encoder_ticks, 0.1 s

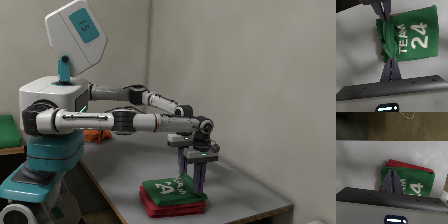R joints 96 8 -110 35 107 -84 -87, 645 -171 88, 3 -4 -100, -93 -38 -1, 6. L joints 93 -1 -95 48 97 -80 -19, 589 -31 89, 7 -12 -99, -93 -38 -2, 3. Torso joints 316. Base. Camera 498 -1388 725, 0 96 -27, 100 2 8
3145,2143,795,2444,3263,1092,1053,6,3101,2032,972,2591,3146,1133,1830,3,316,0,0,2048

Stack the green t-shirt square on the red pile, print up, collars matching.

3145,2143,797,2441,3263,1092,1050,22,3102,2032,973,2590,3146,1131,1830,21,316,0,0,2048
